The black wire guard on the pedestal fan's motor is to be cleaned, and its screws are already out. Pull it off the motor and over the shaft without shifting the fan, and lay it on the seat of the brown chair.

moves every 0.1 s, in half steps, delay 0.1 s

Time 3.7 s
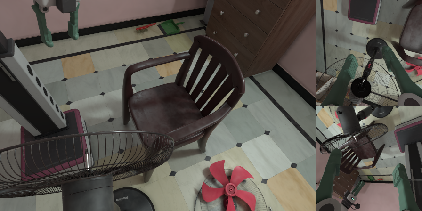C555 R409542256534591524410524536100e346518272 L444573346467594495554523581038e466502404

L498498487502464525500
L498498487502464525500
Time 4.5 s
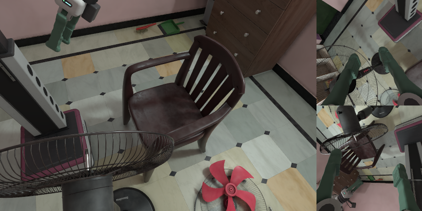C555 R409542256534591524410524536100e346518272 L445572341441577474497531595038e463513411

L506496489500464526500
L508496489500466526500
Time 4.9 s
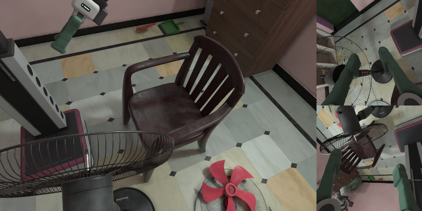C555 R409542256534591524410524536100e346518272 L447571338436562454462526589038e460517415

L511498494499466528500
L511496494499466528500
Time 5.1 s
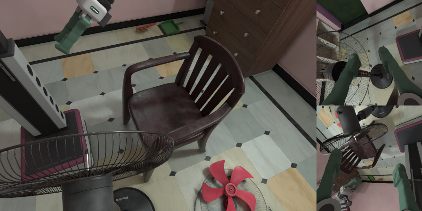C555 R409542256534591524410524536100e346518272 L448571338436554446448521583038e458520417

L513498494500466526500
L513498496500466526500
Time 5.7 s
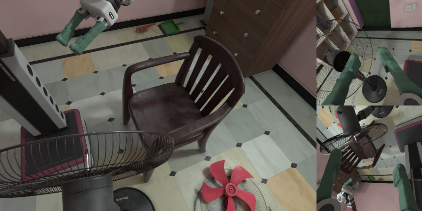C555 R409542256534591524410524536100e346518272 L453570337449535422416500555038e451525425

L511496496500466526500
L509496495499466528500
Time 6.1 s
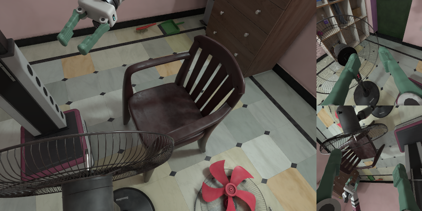C555 R409542256534591524410524536100e346518272 L455569335462526411408483535038e445528429

L507492485503466529500
L505490481503468529500
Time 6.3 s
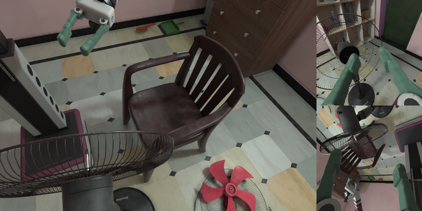C555 R409542256534591524410524536100e346518272 L456568334471523407407472522038e443529431

L506490477503468529500
L505488472503468529500
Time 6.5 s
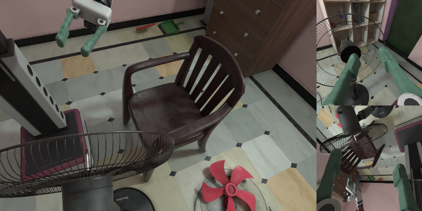C555 R409542256534591524410524536100e346518272 L457567331480521404408461510038e441530432

L503486468505470531500
L506486465506470534500
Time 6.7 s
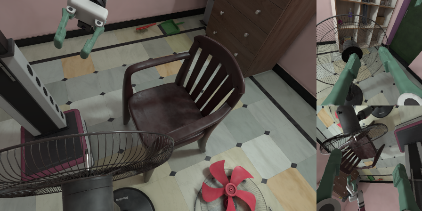C555 R409542256534591524410524536100e346518272 L457566328489520403413451499038e439532433

L507488461506472534500
L505490458509474532500
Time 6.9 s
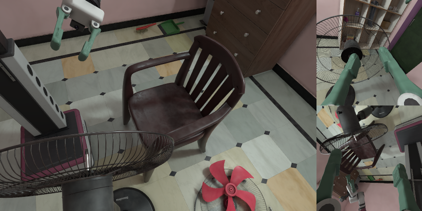C555 R409542256534591524410524536100e346518272 L458564322499522403423437487038e439534432

L508488455511474532500
L510490453512474535500
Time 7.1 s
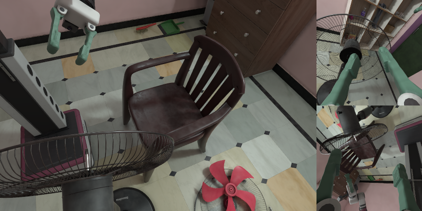C555 R409542256534591524410524536100e346518272 L459563319503525403431431479038e439538430

L512492453512476535500
L512494453512476535500
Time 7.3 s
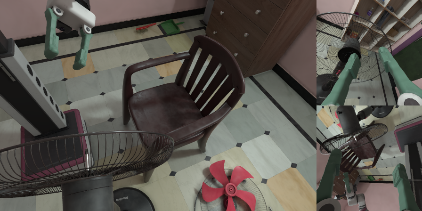C555 R409542256534591524410524536100e346518272 L460562313508530405443423471038e441542425

L514496452514476535500
L514496452516478535500
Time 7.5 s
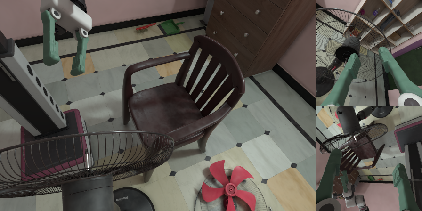C555 R409542256534591524410524536100e346518272 L462561307513538408461417460038e443548419

L516494452516478535500
L516494452516478535500
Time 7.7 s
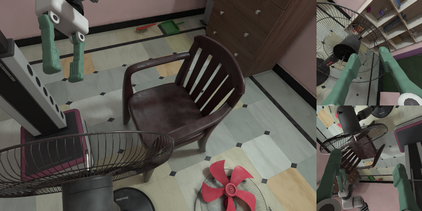C555 R409542256534591524410524536100e346519272 L464561301514545412477415453038e446551411

L516490452519478534500
L514484452519478534500
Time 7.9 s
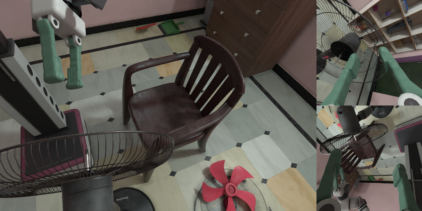C555 R409542256534591524410524536100e346519272 L466560297515550415488416448038e450554401

L512480453519480532500
L509478459518480527500
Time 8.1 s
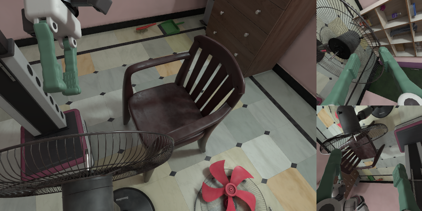C555 R409542256534591524410524536100e346519272 L467557290514560421507420441038e454554391

L506476466514484523500
L502478476511488518500
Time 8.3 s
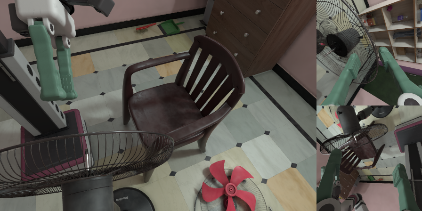C555 R409542256534591524410524536100e346519272 L468555288514563424515423438038e456554382

L500484486508492512500
hold
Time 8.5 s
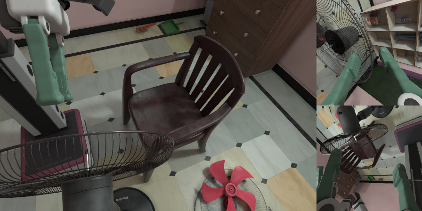C555 R409542256534591524410524536100e346518272 L468553285513567427521426436038e457553377

L500498500
hold
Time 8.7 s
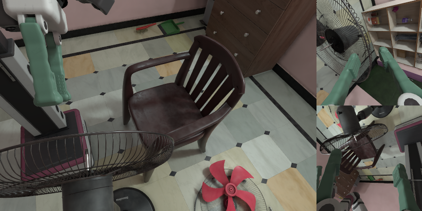C555 R409542256534591524410524536100e346518272 L468553286513567427521426436038e458553376

hold
L502508490
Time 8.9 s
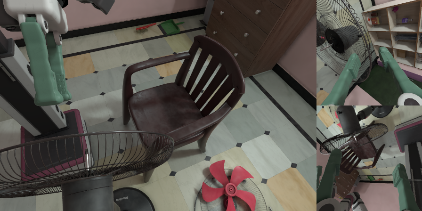C555 R409542256534591524410524536100e346518272 L468553286513567427521426436038e457553376

L504520476
L506532463
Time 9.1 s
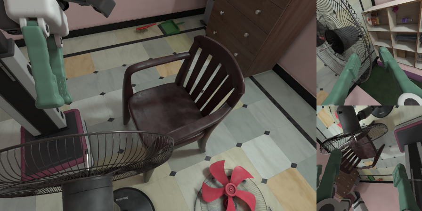C555 R409542256534591524410524536100e346518272 L469556282513567427521426436038e455556373

L508540455
L506540454
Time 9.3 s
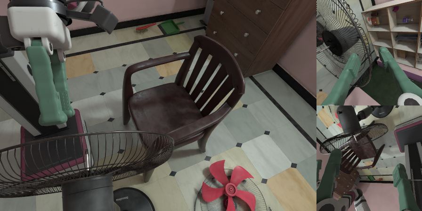C555 R409542256534591524410524536100e346519272 L470560278513567427521426436038e450560367

L505536460498498498462
L503528468
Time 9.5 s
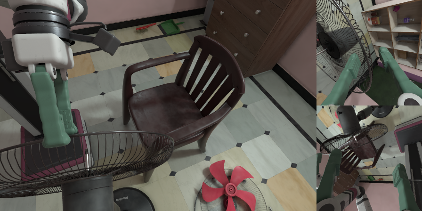C555 R409542256534591524410524536100e346519272 L470564273513567427521426436038e446563362

L504520478
L502512486500500500500
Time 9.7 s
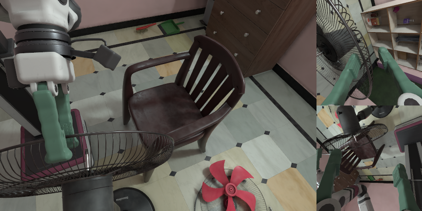C555 R409542256534591524410524536100e346518272 L471567270513566426521426436025e444564359

hold
hold
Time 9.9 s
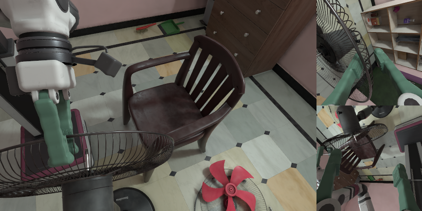C555 R409542256534591524410524536100e346518272 L471567270513566426521426436012e443564358

hold
hold
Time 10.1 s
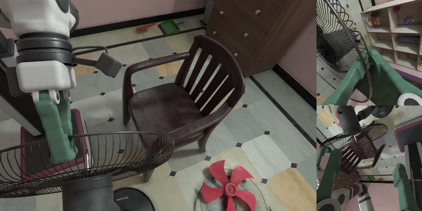C555 R409542256534591524410524536100e346518272 L471567270513567427521426436002e443564358

hold
hold
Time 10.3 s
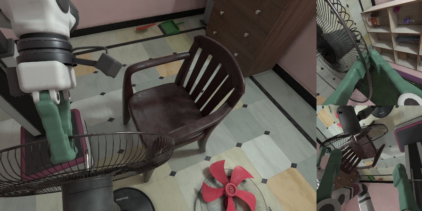C555 R409542256534591524410524536100e346518272 L471567270513566426521426437001e443564358

hold
hold
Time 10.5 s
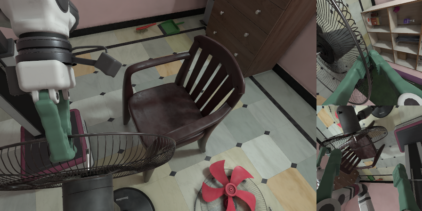C555 R409542256534591524410524536100e346518272 L470567270513566426521426437001e443564359

hold
L502498502
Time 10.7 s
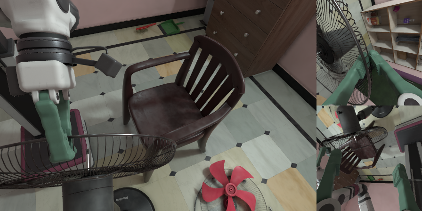C555 R409542256534591524410524536100e346518272 L471567270513566426522426437001e444564359

L500498514
L496494526
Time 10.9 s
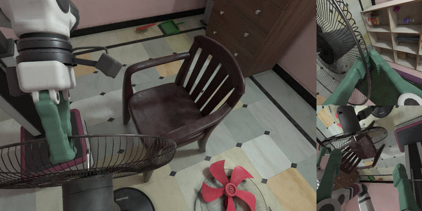C555 R409542255534591524410524536100e346518272 L470567271513566426522426437001e444564360

L492492535
L489492543
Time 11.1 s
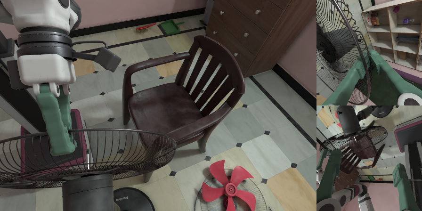C555 R409542255534591524410524536100e346518272 L469566275513566426521425437001e444565364

L487490551
L484484556
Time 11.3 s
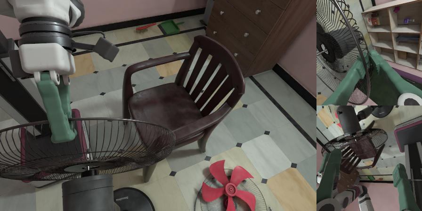C555 R409542256534591524410524536100e346518272 L468565281514566426521425437001e446564369

L485484564
L486488569502502498500
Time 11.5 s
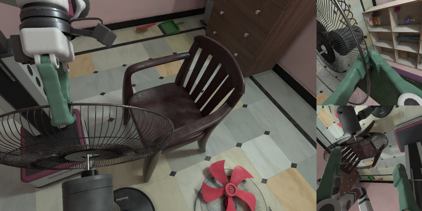C555 R409542256534591524410524536100e346518272 L466564289514566426521425437001e449562378

L495498566510504491500
L506508560517506485500
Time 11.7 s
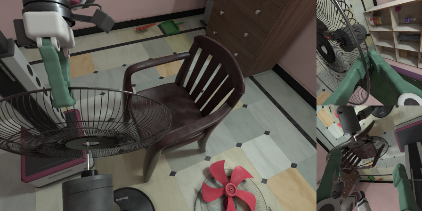C555 R409542256534591524410524536100e346518272 L466564294514568428518427434001e452558387

L514516549521510481500
L518518538523512482500
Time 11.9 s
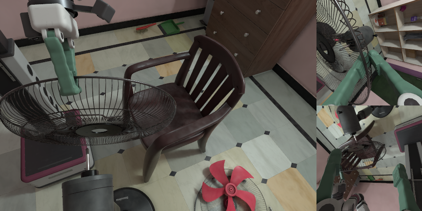C555 R409542256534591524410524536100e346518272 L467566300517572433510431428001e454554392

L521520534525512482500
L521520534526512480500
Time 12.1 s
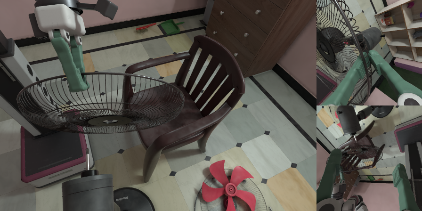C555 R409542256534591524410524536100e346518272 L470568303519577439502438422001e455552393

L522520536526512480500
L522518538528514480500
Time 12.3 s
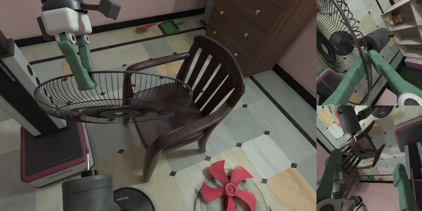C555 R409542256534591524410524536100e346519272 L472571307522581446494445416001e455551394

L522520538528514480500
L522520538528514480500
